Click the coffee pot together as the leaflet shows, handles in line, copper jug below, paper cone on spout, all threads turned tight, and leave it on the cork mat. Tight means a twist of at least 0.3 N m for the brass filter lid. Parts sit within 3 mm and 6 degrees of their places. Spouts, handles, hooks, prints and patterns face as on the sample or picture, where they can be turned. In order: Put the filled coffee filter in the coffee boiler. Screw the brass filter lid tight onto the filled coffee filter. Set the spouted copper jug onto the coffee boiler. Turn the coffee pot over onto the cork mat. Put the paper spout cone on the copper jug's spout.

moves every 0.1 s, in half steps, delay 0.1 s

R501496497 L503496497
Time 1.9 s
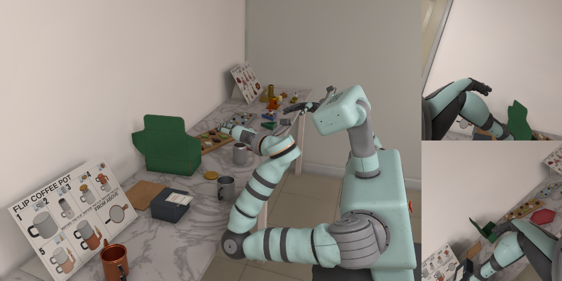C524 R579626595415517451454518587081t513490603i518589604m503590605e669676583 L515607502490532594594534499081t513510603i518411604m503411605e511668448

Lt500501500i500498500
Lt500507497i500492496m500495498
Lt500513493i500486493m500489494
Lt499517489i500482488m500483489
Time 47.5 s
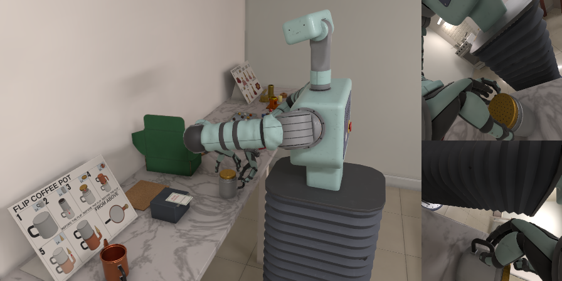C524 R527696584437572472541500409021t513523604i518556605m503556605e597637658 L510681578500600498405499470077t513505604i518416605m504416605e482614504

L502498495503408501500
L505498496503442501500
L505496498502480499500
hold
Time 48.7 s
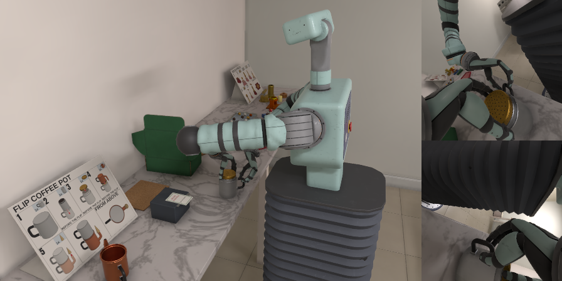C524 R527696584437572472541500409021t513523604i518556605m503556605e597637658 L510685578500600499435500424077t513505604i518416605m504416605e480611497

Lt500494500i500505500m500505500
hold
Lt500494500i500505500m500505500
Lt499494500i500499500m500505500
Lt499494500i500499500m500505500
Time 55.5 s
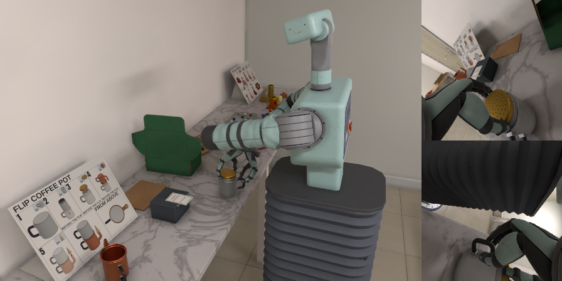C524 R527696584437572472541500409021t513523604i517557605m503556606e596637658 L511685579500600499589501547060t514496605i518423606m504424605e497623528

L502500495500512500500
L502500495500524500500
Ri500492498 L502498495500522500500
hold
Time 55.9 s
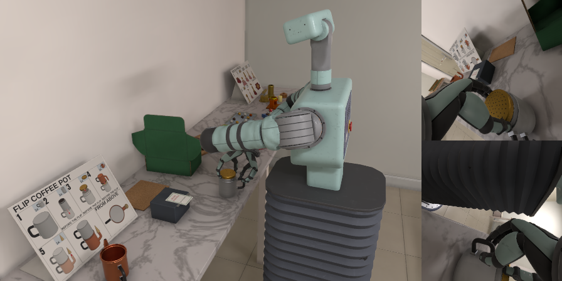C524 R527696584437572472541500409021t513523604i518557606m503557606e596637658 L511685579500600499593501536060t516496605i518423606m504424606e497625526

Ri500491497
hold
hold
L502500495500510500500t495455487
Ri499491497 L502500495500518500500
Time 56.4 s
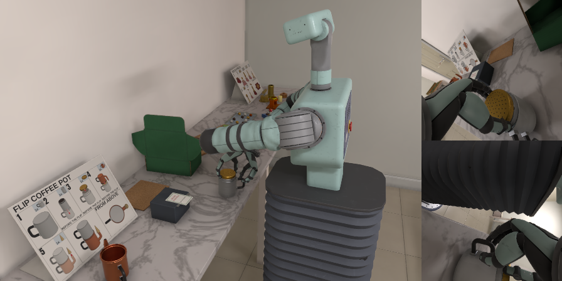C524 R527696584437572472541500409021t513523604i518557605m503556606e596637658 L511685579500600499594501535060t517496605i518423606m504424606e496625525

L502500495500516500500
hold
Ri500491498
hold
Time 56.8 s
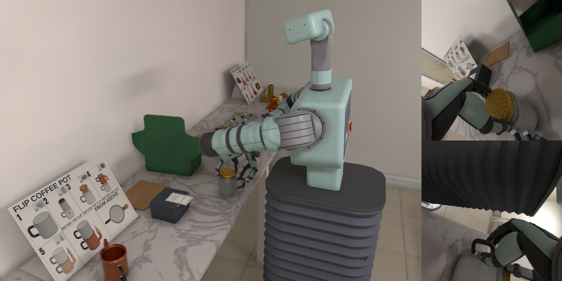C524 R527696584437572472541500409021t513523604i517556605m503556606e596637658 L511685579499600499596501528059t516496605i518423605m504424606e496627524

hold
R500498500 L500500496500510500500t495455487
L500500496500520500500e494508487
L501500493499516498500
hold
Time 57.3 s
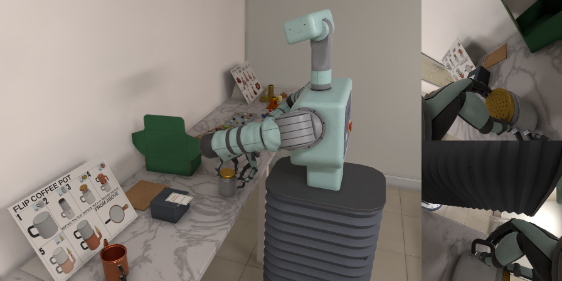C524 R527696584437572472541500409021t513523604i517555605m503556606e596637658 L511685579499600499598501522059t516496605i518423605m504425606e495627523

Lt494455487m502514498
hold
Lt494461491i500526497m501512498
Ri501492497 L503498497500490500500t496483499i500511501m500505500
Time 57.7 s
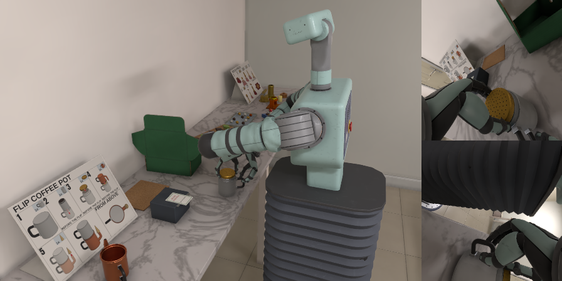C524 R527696584437572472541500409021t513523604i517556605m503556606e596637658 L511685579499600499598501520059t515496605i518423605m504425605e495627523

L503496497500476500500t501500500i499500500m499500500
Ri500493498 L503496497500480500500t501501500i499499500m500499500
Ri500496499 Lt500501500i500499500m500499500
Ri500499500 Lt499501500i500498500m500498500
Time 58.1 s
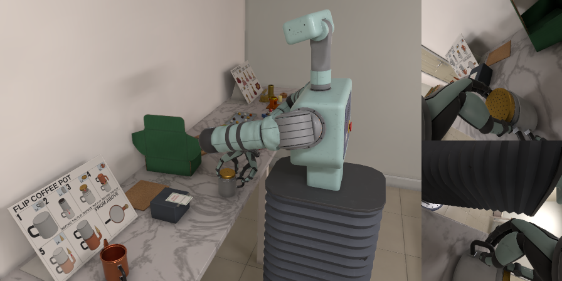C524 R527696584437572472541500409017t513523604i518549603m503556606e596637658 L511685579499600499595501532064t516499604i518421605m504423606e496624526

Ri500504501 Lt499503499i500496500m500496500
Ri500506502 Lt498510499i500491499m500490500
Ri499506502 Li500490498m500489500
Lt498506500i500495499m500494500
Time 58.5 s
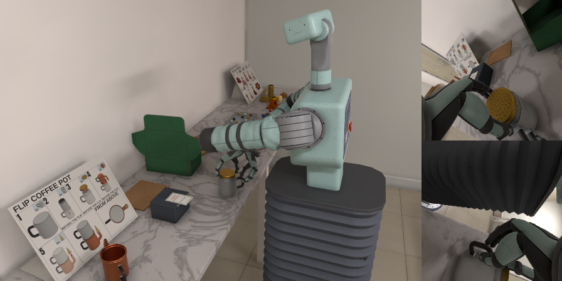C524 R527696584437572472541500409019t513523604i518553605m503556606e596637658 L511685578499600499595501532078t515505604i518413605m504416606e496624526

L502496499500498500500i499500500m500500499
R498498501500504500500i500501500 L499484503500486500500t499499500i500503501
R496498506500508500500 L495472509500470500500t499499501i500504502
R496498506 L495476509500440500500
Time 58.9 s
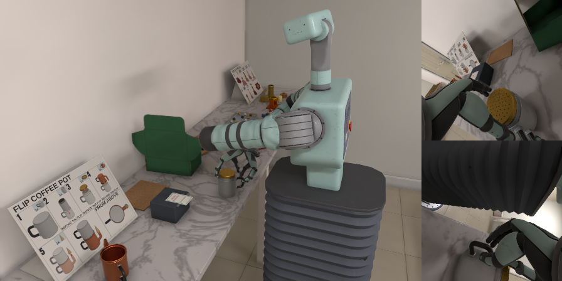C524 R526696585437572473539500408021t513523604i517555605m503556606e597637658 L511683579499600499592501539081t513508604i518412605m504414605e497619529

L497488503502412499500
L498494501502398499500
L499496498500394500500
L500496496500394500500
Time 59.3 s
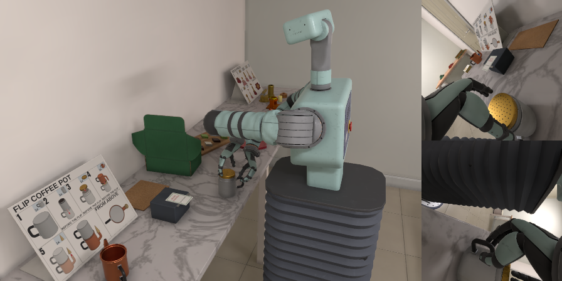C524 R526696586436572474538500407021t513523604i518556605m503556606e597637658 L510682580500600499547501588080t513507604i518416606m504414605e502610538

L499496494502394499500
L498496496502394499500
L498496496501396497500e480522476
L500498496501422497500e477530469
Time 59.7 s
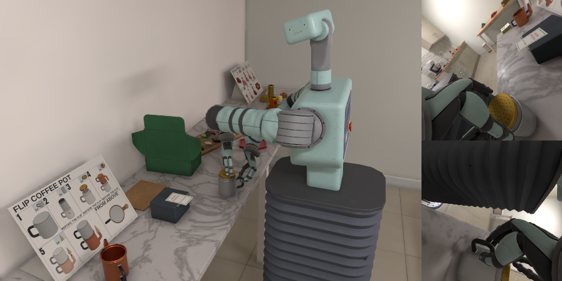C524 R526696585436572474538500407021t513523604i518556605m503556606e597636658 L510681580501600500468500595080t513507604i518416606m504414605e500611536

L500498496500454500500e485526476
L502498495500478500500
hold
hold
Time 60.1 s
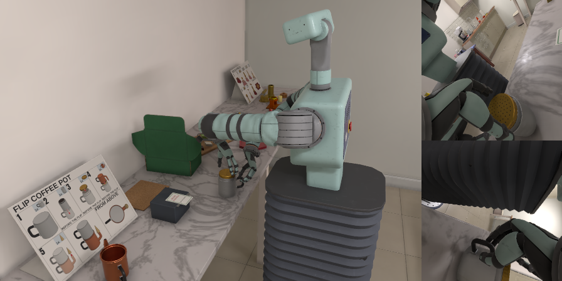C524 R526696585436572474538500407021t513523604i518556605m503556606e597636658 L510681580501600500439501579080t513507604i518416606m504414605e498614532

L501504497501502502500
L499512498500500504500
L501514497
L501512497
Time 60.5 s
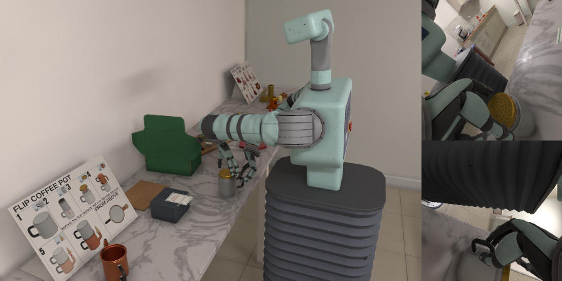C524 R526696585436572474538500407021t513523604i518556605m503556606e597636658 L509683580500600500439500579080t513507604i518416606m504414605e498615533

L501506497
hold
hold
Lt500495500i500499499m500504500
Lt500493500i500502499m500506500
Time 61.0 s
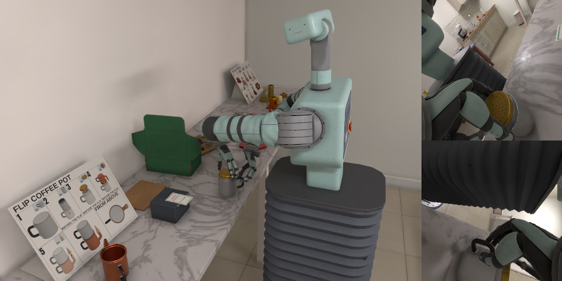C524 R526696585436572474538500407021t513523604i518556605m503556606e597636658 L509685580500600500439500579079t513507604i518416606m504414605e499616533

Lt500494500i500501499m500506500
Lt500494500i500499499m500506500
Lt500494500i500493498m500506500
Lt500498500m500505500
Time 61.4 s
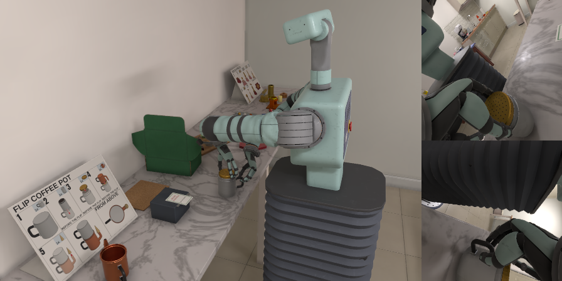C524 R526696585436572474538500407021t513523604i518556605m503556606e597636658 L509685580500600500439500579066t513500604i518420607m504422605e499616533

Lt500491501i500499500m500503501
Lt501474498i500513502m500508499
Lt502458492i499525502m500514498
Lt503457489i499526501m500519497
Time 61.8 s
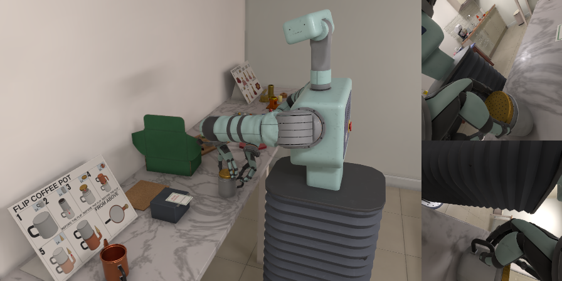C524 R526696585436572474538500407021t513523604i518556605m503556606e597636658 L509685580500600500439500579063t513496605i518419607m504421605e499616533

Lt503457488i499526500m501521497
Lm501522497
hold
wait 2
L501498497500516500500
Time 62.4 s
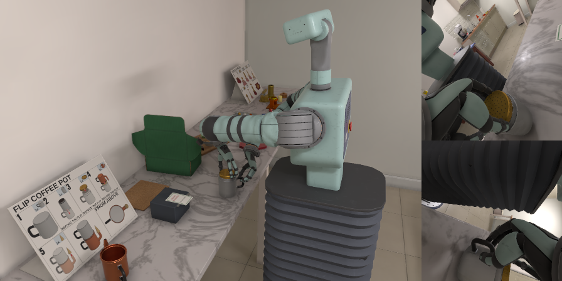C524 R526696585436572474538500407021t513523604i518556605m503556606e597636658 L509685580500600500439499579060t514494605i518421607m503422605e499616533

L501500497500530500500
L501500497500534500500
L503500497500532500500t501457487
L503500497500520500500
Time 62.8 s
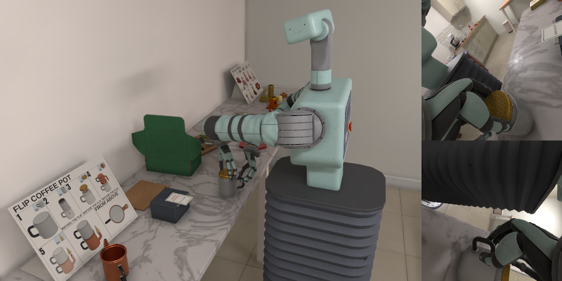C524 R526696585436572474538500407022t513523604i518559606m503557606e597637658 L510685580500600501456499590059t516495605i518422607m501423605e501617535

Ri500496499m500499499 L500500496t497456487m503519497
Ri500495499m500498499
Ri500494499
Ri500493499 L500500496500504500500t495456487
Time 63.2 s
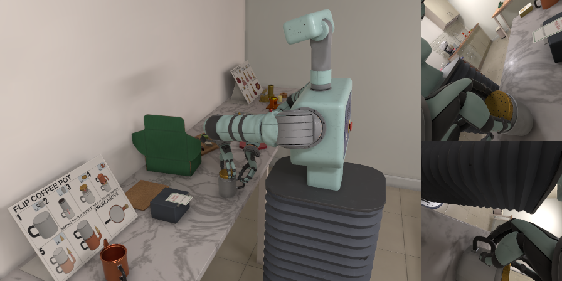C524 R526696585436572474538500407023t513523604i518559606m503557605e597637658 L510685580500600501461499592059t517495605i517422607m501423605e501617535

Rm500497499 L500500496500518500500
Ri500492498 L500500496500530500500
L500500496498522501500
Ri500490498 L501500493498510501500t494455487m504519497
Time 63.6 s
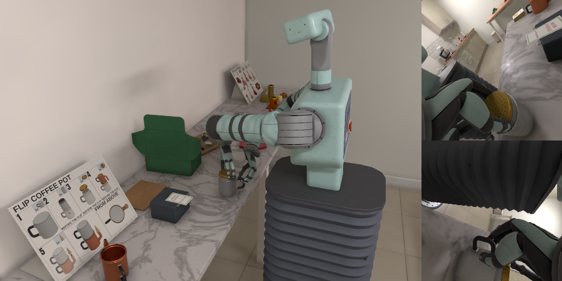C524 R526696585436572474538499407023t513523604i517560606m503557605e597637658 L510685581500600501472499596059t517495605i516423607m501424605e503617537

Rm500496499 L501500493
Ri500488497 Lt493455487
L501500493499502498500
Ri500487497 L501500493499494498500t492455487i501522500
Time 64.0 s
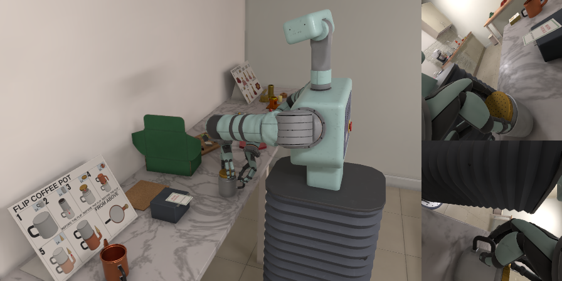C524 R526696585436572474538499407023t513523604i517559606m503557605e597637658 L510685581499600501473499596060t517496605i516423607m502424605e502617536

Rm501496499 L501500493500486500500
Ri500487496 L501498493500480500500
L501498493499480498500
R501496502 L502500495497490499500
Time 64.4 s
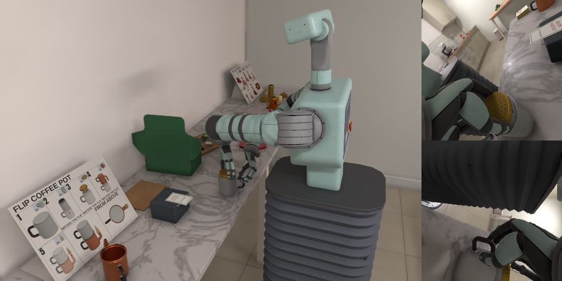C524 R526696585436572474538499407020t513523604i518556605m504555605e597637658 L509685581499600501462499592060t512496604i518424607m503423606e501617535

L502500495
Ri500491498m499500500 L502498495500502500500
hold
Rm499501500
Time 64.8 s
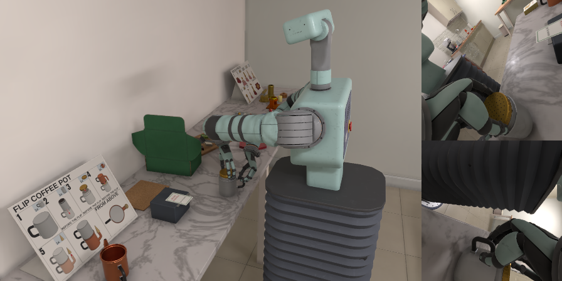C524 R526696585436572474538499407019t513523604i518554605m504554605e597637658 L509685581499600501456499590060t509496604i518424608m503423606e501617535

Rt500498500i499495498m500504500 L501498493497500499500t499465493i499516500m502515498
Ri499496498 L501498493497490499500t499488500i500505501m501505500
R503496501i499497498 L504496494500480500500t501500500i500499500m500499500
Rm500502500 L504496494500484500500t501501500i500499500m500499500
